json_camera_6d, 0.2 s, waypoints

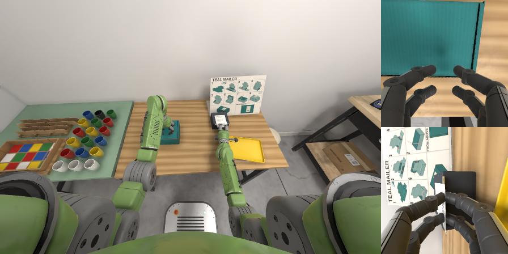R 227 -3 898, 15 -62 77, 2 78 62, 0, tips 19 -4 145, 18 6 145, -18 4 145, -18 -6 145. L -153 25 801, 0 52 86, 100 -3 1, 25, tips 18 21 147, 18 -21 146, -18 -20 146, -18 21 146. Base. Head 0 54. Camera 811, 0 -58 -81
{"right": {"position": [0.227, -0.003, 0.898], "rotation": [0.988, 0.081, -0.131, 0.018, 0.783, 0.622], "gripper": 0.000, "thumb": [0.019, -0.004, 0.145], "index": [0.018, 0.006, 0.145], "middle": [-0.018, 0.004, 0.145], "ring": [-0.018, -0.006, 0.145]}, "left": {"position": [-0.153, 0.025, 0.801], "rotation": [-0.035, -0.855, 0.518, 0.999, -0.033, 0.014], "gripper": 0.025, "thumb": [0.018, 0.021, 0.147], "index": [0.018, -0.021, 0.146], "middle": [-0.018, -0.020, 0.146], "ring": [-0.018, 0.021, 0.146]}, "base": [0.000, 0.000, 0.000], "head": [0.002, 0.949]}

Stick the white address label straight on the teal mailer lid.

{"right": {"position": [0.227, 0.002, 0.881], "rotation": [0.988, 0.082, -0.131, 0.018, 0.784, 0.621], "gripper": 0.000, "thumb": [0.018, 0.023, 0.126], "index": [0.018, -0.034, 0.114], "middle": [-0.018, -0.034, 0.115], "ring": [-0.018, 0.034, 0.114]}, "left": {"position": [-0.153, 0.026, 0.800], "rotation": [-0.035, -0.855, 0.517, 0.999, -0.033, 0.013], "gripper": 0.026, "thumb": [0.018, 0.021, 0.147], "index": [0.018, -0.021, 0.146], "middle": [-0.018, -0.021, 0.146], "ring": [-0.018, 0.021, 0.146]}, "base": [0.000, 0.000, 0.000], "head": [0.002, 0.949]}
